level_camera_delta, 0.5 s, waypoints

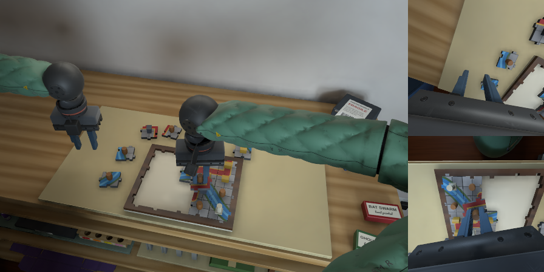R 1 646 502, 1 100 0, -100 1 -2, 15. L -313 637 606, 0 100 0, 100 0 0, 34. Camera 733, 1 70 71, 100 -2 0

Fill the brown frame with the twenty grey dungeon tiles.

R460531509501525501485 L499500500
